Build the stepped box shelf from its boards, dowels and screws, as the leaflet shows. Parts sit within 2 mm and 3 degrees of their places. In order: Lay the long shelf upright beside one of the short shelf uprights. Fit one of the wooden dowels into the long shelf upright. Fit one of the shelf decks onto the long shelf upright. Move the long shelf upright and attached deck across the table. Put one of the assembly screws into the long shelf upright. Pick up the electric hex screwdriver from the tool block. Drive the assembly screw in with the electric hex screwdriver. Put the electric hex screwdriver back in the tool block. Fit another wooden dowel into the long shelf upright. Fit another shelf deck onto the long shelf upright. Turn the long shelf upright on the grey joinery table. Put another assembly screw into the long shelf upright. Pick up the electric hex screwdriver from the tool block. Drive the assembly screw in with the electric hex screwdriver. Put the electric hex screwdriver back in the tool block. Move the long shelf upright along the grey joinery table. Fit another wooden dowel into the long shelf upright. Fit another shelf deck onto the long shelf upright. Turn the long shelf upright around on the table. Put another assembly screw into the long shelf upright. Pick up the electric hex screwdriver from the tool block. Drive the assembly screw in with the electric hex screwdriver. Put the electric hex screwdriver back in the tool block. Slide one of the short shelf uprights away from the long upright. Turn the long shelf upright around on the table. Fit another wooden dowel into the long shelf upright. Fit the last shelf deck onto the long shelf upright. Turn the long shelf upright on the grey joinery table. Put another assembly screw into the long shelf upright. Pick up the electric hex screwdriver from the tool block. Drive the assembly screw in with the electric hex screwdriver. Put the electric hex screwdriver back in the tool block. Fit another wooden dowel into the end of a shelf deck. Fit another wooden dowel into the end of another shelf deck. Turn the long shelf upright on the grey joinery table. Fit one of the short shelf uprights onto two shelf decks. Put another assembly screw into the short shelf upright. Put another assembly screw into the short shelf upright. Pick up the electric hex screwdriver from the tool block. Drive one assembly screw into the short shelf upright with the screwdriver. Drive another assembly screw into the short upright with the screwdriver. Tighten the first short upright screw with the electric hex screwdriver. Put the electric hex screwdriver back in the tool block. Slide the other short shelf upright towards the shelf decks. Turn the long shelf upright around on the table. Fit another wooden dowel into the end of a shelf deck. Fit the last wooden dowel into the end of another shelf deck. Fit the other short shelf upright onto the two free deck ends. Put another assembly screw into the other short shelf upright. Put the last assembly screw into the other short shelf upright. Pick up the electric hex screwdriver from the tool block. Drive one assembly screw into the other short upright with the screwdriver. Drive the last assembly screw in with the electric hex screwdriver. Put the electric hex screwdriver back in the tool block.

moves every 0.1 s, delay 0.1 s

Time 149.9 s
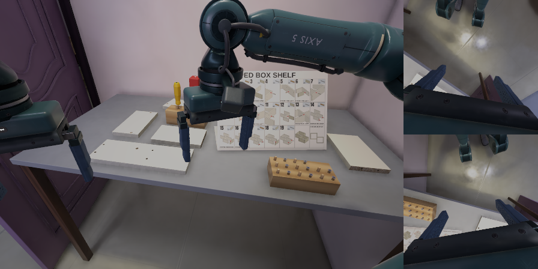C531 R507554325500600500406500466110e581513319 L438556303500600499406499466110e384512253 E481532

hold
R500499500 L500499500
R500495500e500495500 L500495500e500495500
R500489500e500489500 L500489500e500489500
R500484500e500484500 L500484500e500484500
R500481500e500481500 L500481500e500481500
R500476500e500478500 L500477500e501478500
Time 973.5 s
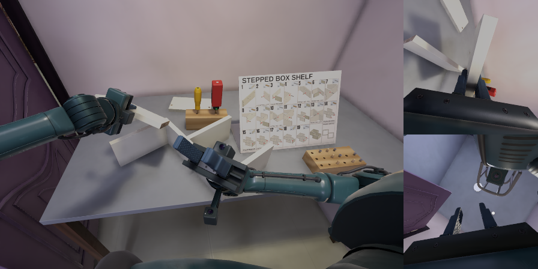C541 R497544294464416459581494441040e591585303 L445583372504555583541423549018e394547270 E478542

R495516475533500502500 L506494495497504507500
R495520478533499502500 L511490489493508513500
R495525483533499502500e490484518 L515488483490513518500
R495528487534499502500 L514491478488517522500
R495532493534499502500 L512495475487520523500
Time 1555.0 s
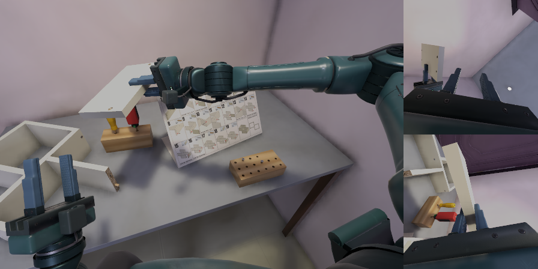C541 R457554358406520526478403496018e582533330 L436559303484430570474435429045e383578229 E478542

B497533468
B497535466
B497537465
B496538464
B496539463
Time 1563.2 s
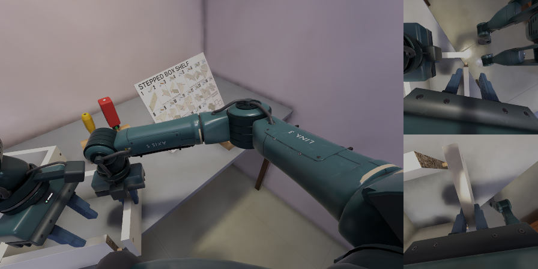C541 R450621317501600498597499524018e524558326 L445593287527596500499500400040e378512241 E478542

R500499500
hold
hold
hold
hold
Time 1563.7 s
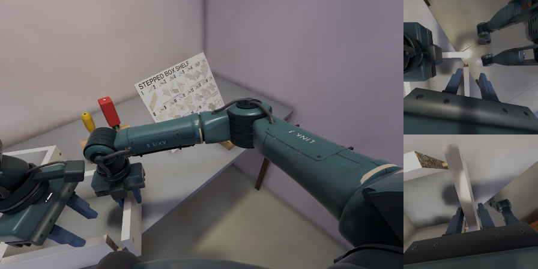C541 R450621317501600498597499524034e524558326 L445593287527596500499500400040e378511241 E478542

hold
hold
hold
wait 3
R500501500
hold
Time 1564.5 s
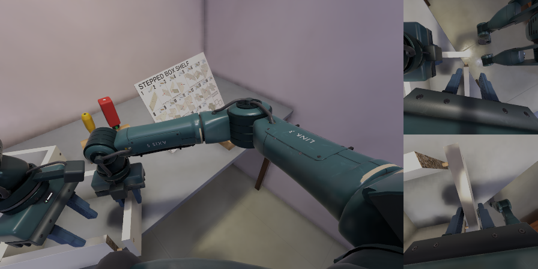C541 R450621317501600498597499524034e525558326 L445593287527596500499500400040e378511241 E478542

hold
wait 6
R501508497498500500500
R502516494496500499500
R503518494496500499500
R502515495496500499500
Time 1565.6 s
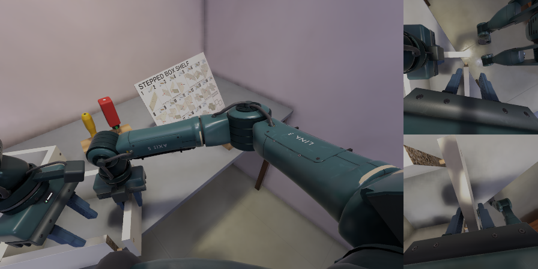C541 R451623316501600496597500524034e524560326 L445593287527596500499500400040e378511241 E478542

R501509497
hold
hold
hold
R500500500500500500466
hold
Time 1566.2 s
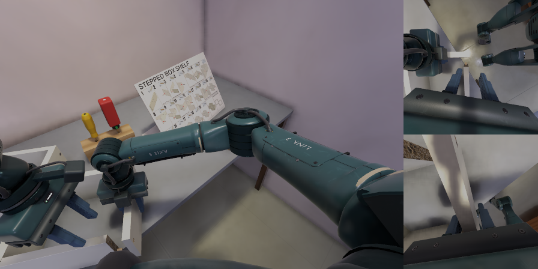C541 R451629314503600492597499524034e524562325 L445593287527596500499500400040e378511241 E478542

hold
hold
hold
hold
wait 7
R497500502 L491486499500507501500
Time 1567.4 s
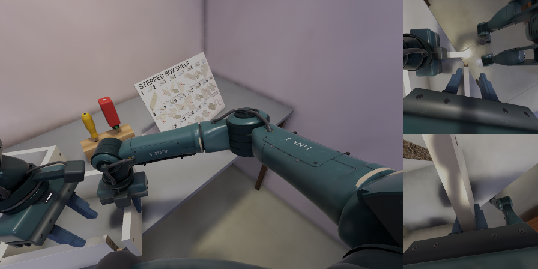C541 R451629314503600491597499524018e524562325 L445593287527596500499500400040e378511241 E478542

R494500503 L482471499501516502500
R495500501 L472463500503524503500
L465463500504530504500e495495477
R499500500 L460473500504534505500e495498480
L457487502503535505500
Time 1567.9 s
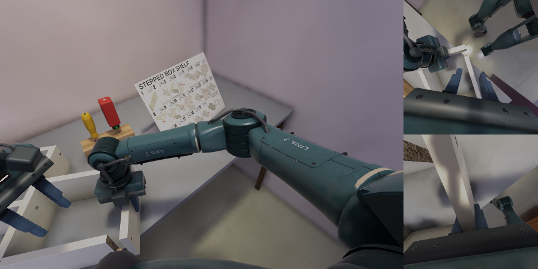C541 R450629315503600492597499524018e523562324 L434579287522597495466503406040e376510232 E478542

L453504505503534505500
L450518508504534506500
L450529512504531505500
L451536515503528505500e497514504
L453541516503525505500e498513507
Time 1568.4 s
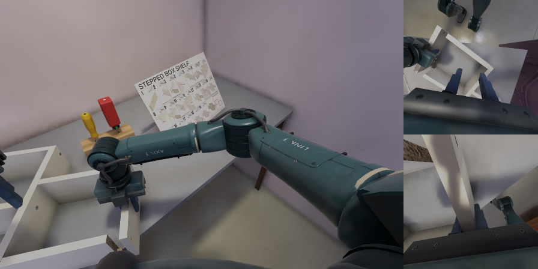C541 R449629315503600491597499524018e523562324 L409582290510599492417504444040e372517227 E478542

L457541517503522504500
L465535515502517503500
L474527511501511502500
L486515506501506502500
L496505502501502501500
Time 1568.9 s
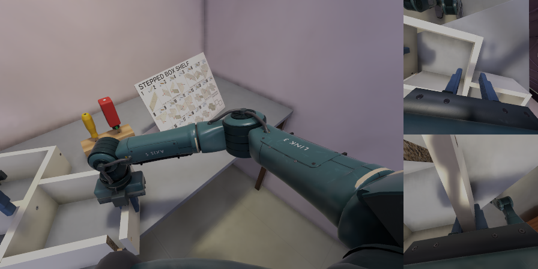C541 R449629315503600491597499524018e523562324 L390599297502600493403501475040e372524231 E478542

hold
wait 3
L500500501
hold
L501500501
hold
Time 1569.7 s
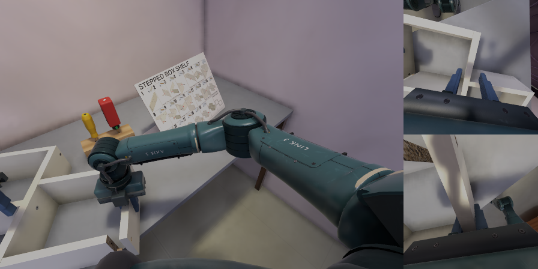C541 R449629315503600491597499524018e523562324 L388602298501600494402500478040e372524231 E478542

hold
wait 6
L501514498500499500500
L501528496501498500500e498516501
L501536496e498519502
L501537498
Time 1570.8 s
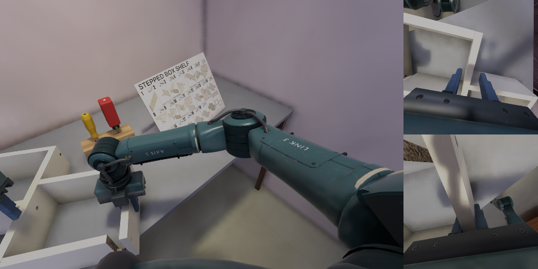C541 R449629315503600491597499524018e523562324 L388606297501600494403500477040e371527232 E478542

L501538500
L500539500
L500534500
L500527500
L500515500
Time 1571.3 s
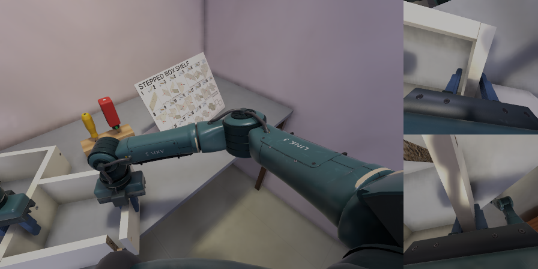C541 R449629315503600491597499524018e523562324 L389628297501600495403500477040e372536236 E478542

hold
L500500500
hold
L500500500500500500460
hold
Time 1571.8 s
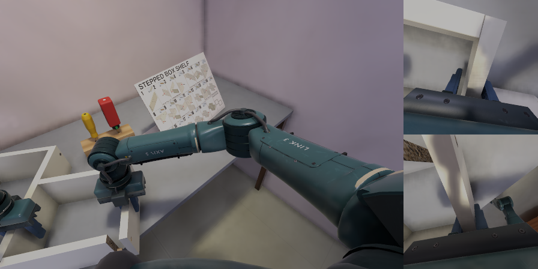C541 R449629315503600491597499524018e523562324 L388632297501600495403500477040e372538237 E478542

hold
hold
hold
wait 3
R498500500
R496501499
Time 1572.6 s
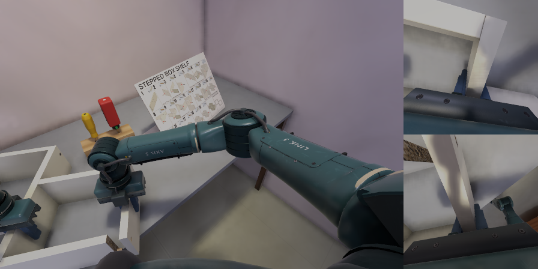C541 R449629315503600491597499524018e523562324 L388632296501600495403500477018e372538237 E478542

R494501499
R494501498 L500501500
R494501498
R494501499
R494501499500500501500 L501501501500500499500
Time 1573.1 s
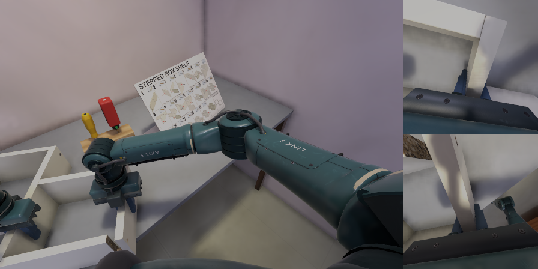C541 R447629314503600492597499524018e520562323 L388632297501600495403500477018e372538237 E478542

R493501498500500502500 L503501501
R495501500 L503501501500500498500
R497501503
R498501504
R498501504
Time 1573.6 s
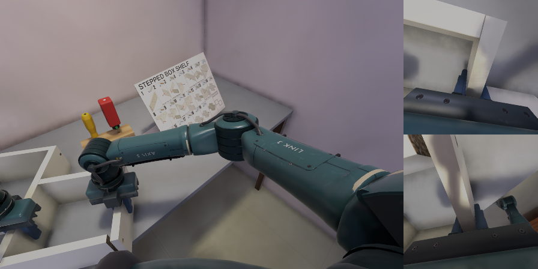C541 R445629314502600491597500523018e518563322 L388632297501600495403500477018e372538238 E478542

R498501502500500501500
R499501500 L503501500500501498500
R499501498
R500501496
R500501494
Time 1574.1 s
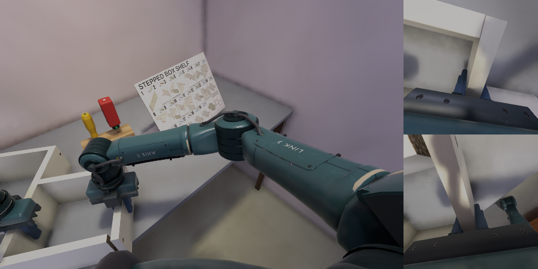C541 R445629314502600491597500523018e518562322 L389632297501600495403500476018e372538237 E478542

hold
R499501497
R498501499
R498501500
R498501501
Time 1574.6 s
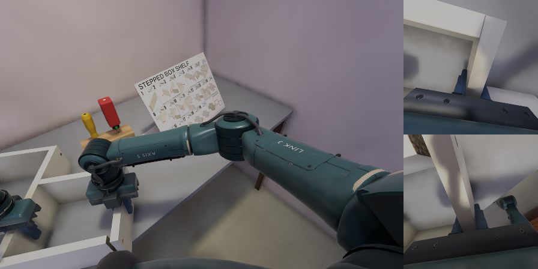C541 R445629313502600491597500523018e518563322 L388632297501600495403500477018e372538237 E478542

R496501501500499502500 L504501501
R494501500 L505500502501500497500
R493501500499499503500 L506500502501501496500
R492501499 L508500502
R490501499499499504500 L509501502501501495500
R489501498499499505500 L511500503501502494500
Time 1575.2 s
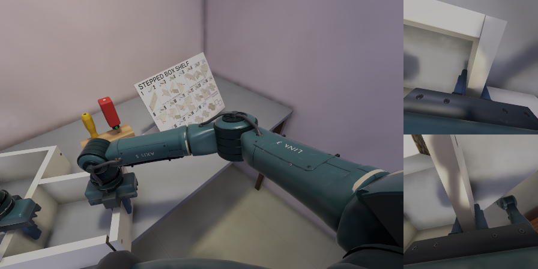C541 R444629314502600491597500523018e518563322 L388632297501600495403500477018e372538238 E478542

hold
hold
R490501498
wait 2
R488501498499499506500 L513500503502502493500
R485501497499499507500 L515500504502503492500
R483501497498498508500 L517500504502503491500
R482501496 L519500504502504490500
R480501495498499509500 L521500505502504489500
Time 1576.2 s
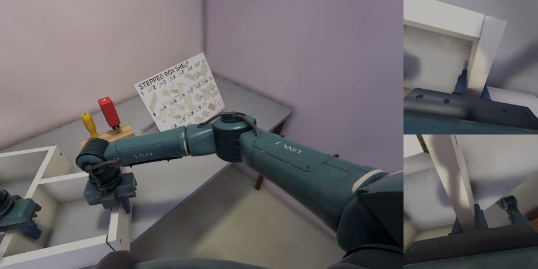C541 R443629314502600491597500523018e517563322 L388632297501600495403500477018e372538238 E478542

R479501494498499510500 L523500505503505489500
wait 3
R484501495498499508500 L519500504502503491500
R488501496499499506500 L514500503502502493500
R492501497499500504500 L509500502501501496500
R496501498500500501500 L505500501501500498500
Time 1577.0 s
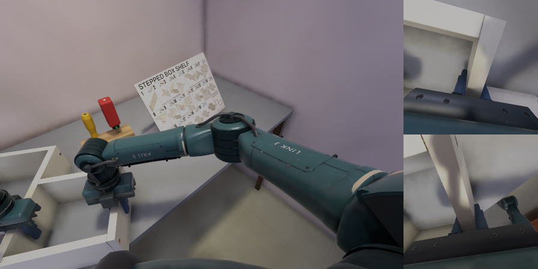C541 R442629314502600491597501524018e516563321 L388632297502600495403500477018e372538237 E478542

R500501499500500499500 L500500500500500500500
R504501500501501497500 L496500499500499502500e500497502
L495500499e500497502
Le500499500
hold
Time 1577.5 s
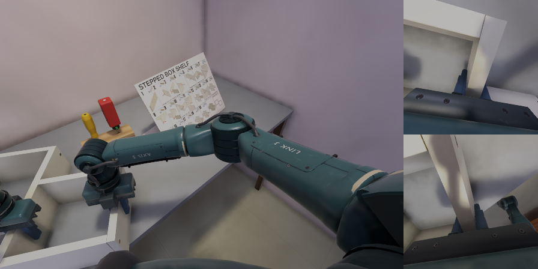C541 R443629313502600491597500523018e516562321 L388632296501600495403500477018e372538237 E478542

hold
hold
R503500500501500498500 L498500499500499501500
R501500500500500499518 L500500500500500500522
hold
R500499500
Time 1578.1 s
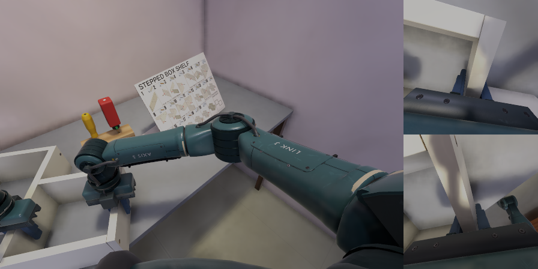C541 R443629313502600491597500523023e517563321 L388632296501600495403500477022e372538237 E478542

hold
R500500500
hold
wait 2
R500498500 L500497500
R500488500 L500483500
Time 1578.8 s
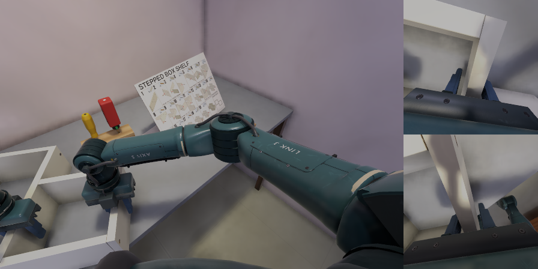C541 R443629313503600491597499523036e516562321 L388632297501600495403500477040e372538237 E478542

R500476500 L500466500
R500464500 L500451500
R500459501 L500445500e498477486
R499464501 L500451500
R500474500500500500500 L500464499
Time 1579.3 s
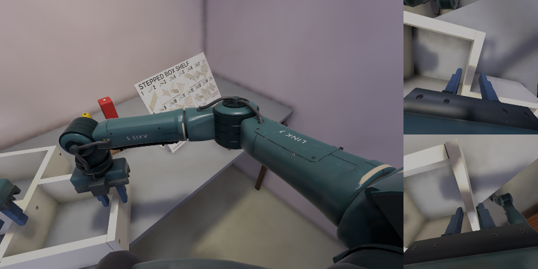C541 R443614313503600491597499523036e517555323 L388612297501600495403500477040e371530232 E478542

R500486499 L500481500
L500494500
hold
hold
hold
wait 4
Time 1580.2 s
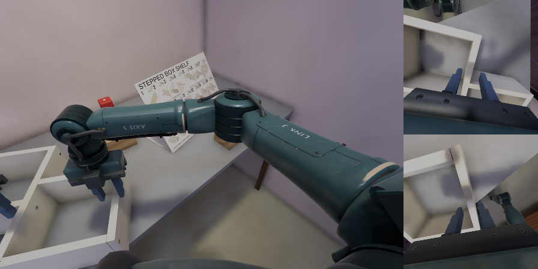C541 R443607313503600491597499523036e517552324 L388602297501600495403500477040e371526229 E478542

R509497511502503501487
R520494523505505503500
R531493534508507504500
R537493538509508504500
R540496541510508505500
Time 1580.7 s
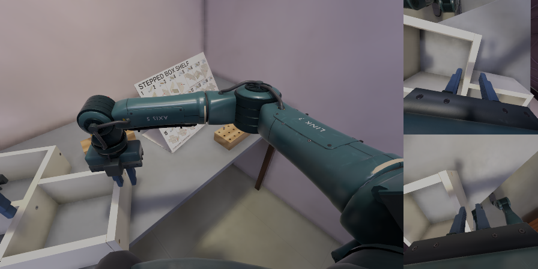C541 R450605322499600498599502517023e527550329 L388602297501600495403500477040e371526230 E478542

R541499541511508504500
R542503540511508503500
R542505540511507503500
R543508539511506502500
R543509539511506501500
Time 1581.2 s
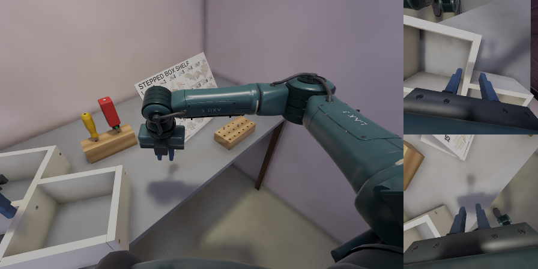C541 R475606347492597521600508502023e553548333 L388602297501600495403500477040e371526229 E478542

R543510539511505501500
R543511539512504500500
R543512539512504500500
R542512539511504499500e530501491
R542512540511503498500e524499492
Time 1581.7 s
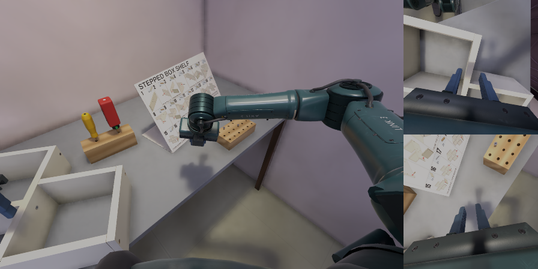C541 R498612368493591542599510495023e573550330 L388602297501600495403500477040e371526229 E478542

R541511540511502498500
R541510541510502498500
R540509542510502497500
R540508543510501496500
R539506543509501496500e506501497
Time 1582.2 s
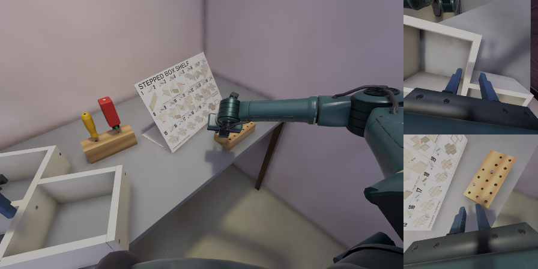C541 R520617391499581559600506493023e584551326 L388602297501600495403500477040e371526229 E478542

R537504543509501496500e502501499
R535501543508500496500e500501500
R528501535506500496500e497503501
R520499526505500497500e496501502
R509499513
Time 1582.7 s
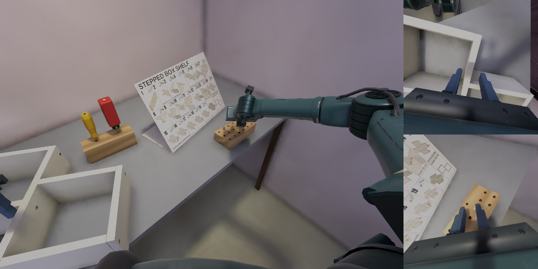C541 R538619412505572569600500493023e586552325 L388602297501600495403500477040e371526229 E478542

R502499504
hold
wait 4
R499501500
hold
R500500500
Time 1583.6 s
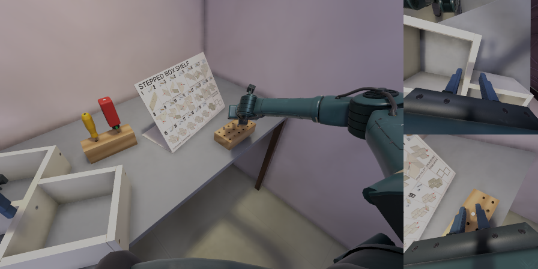C541 R539619415505571570600500493023e585552325 L388602297501600495403500477040e371526230 E478542

hold
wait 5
R500508502
R500517503
R500518502500500501500
R501514501
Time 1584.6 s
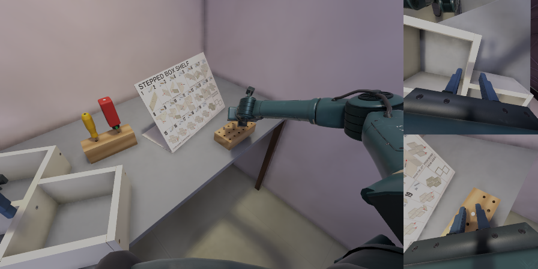C541 R539622415505571570600500493023e583554326 L388602297501600495403500477040e371526230 E478542

R500512500
R499511499
R500507500
hold
hold
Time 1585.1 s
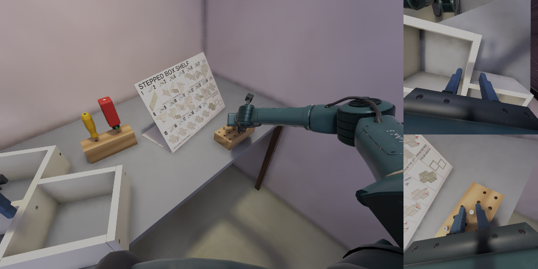C541 R539629415505571570600501492023e582557326 L388602297501600495403500477040e371526229 E478542

hold
hold
hold
R501499500
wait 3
R500500500500500500477
hold
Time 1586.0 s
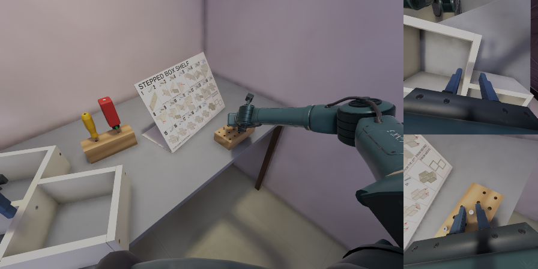C541 R539628415505571570600501493022e582557326 L388602297501600495403500477040e371526229 E478542

hold
hold
hold
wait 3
R500489500
R500478500
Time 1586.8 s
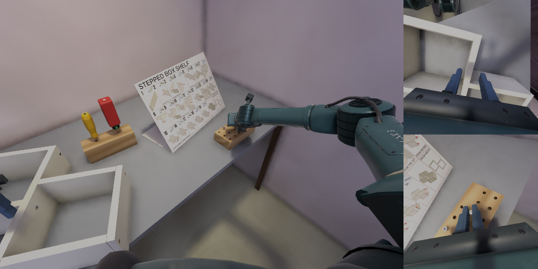C541 R539628415505571570600501493008e582557326 L388602297501600495403500477040e371526230 E478542

R500473501
R499474500
R500473500
R500475500
R500484501
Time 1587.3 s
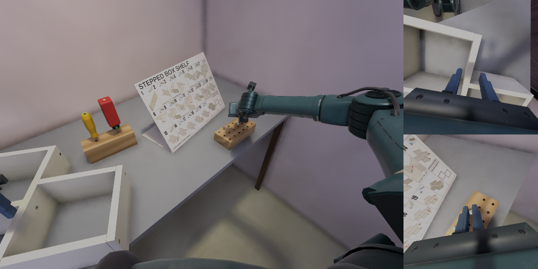C541 R539615415505571570600500493008e586551325 L388602297501600495403500477040e371526229 E478542

hold
R500499500
R500500500
R501500499500501500500 L502499499500499500500
R503499492494506501500e498494502 L511493493500495500500
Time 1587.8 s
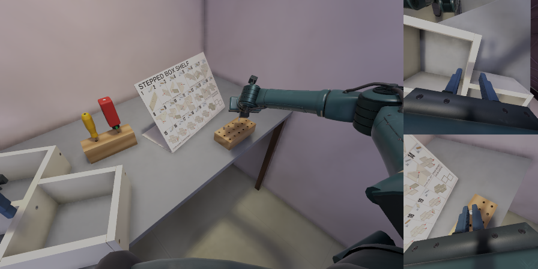C541 R539611415505571570600500492008e587550325 L388602297501600495403500477040e371526230 E478542

R506497483487511502500e499489502 L522486486501490500500
R507495471482516504500 L533482480501484499500
R507495462478520505500 L541481477501478499500
R502494455476522505500 L542486479501473498500e500492491
R498495450476522505500 L539494483501469497500e500493495
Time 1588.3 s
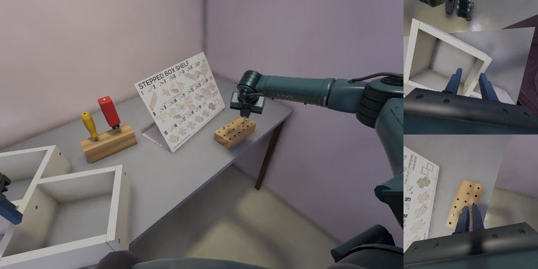C541 R542609402515589544594501466008e587545325 L404594288503600497413501450040e370524224 E478542

R492495446476522505500 L533504489501468496500
R488496442475523505500 L527511495500468496500
R482498440476522505500 L521516501499468496500
R478500439476522505500 L518518505499468495500
R474501440477521505500 L518517506499469494500e502502512
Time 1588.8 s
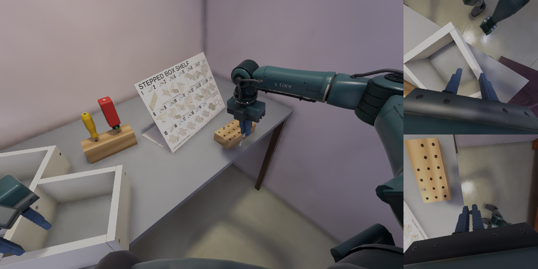C541 R536607371514599495574486434008e587544326 L420598285509600502456505410040e371524226 E478542

R471502442478520505500 L520514507498469494500e503501515
R468505443478520505500 L523507506497469494500
R465507446479519505500 L525501504496471494500
R463509448480519505500 L524497502496476495500
R461510451481519505500 L520495500497483496500
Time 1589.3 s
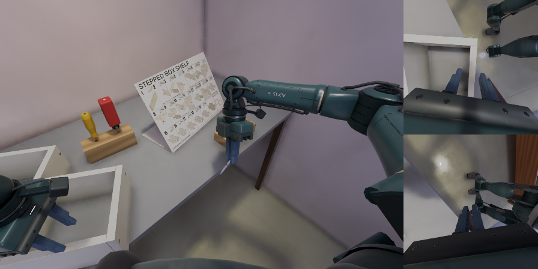C541 R522608344499591458552464422008e586550325 L430603287517598504507503400040e372525234 E478542

R458512454481518505500e493517499 L511495499499491498500
R456515456481517505500
R455517459482517504500 L500500500
R455519462483517504500
R454521466483516504500
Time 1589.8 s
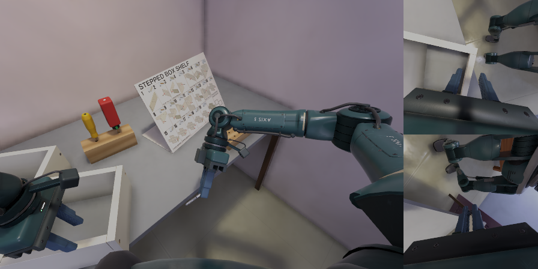C541 R500616319476571434530440426008e581560325 L436602287519598504523500403040e373524236 E478542

R453524470484516504500
R452526474485516504500
R454525477486515504500
R462522482488512503500
R472517488492509502500
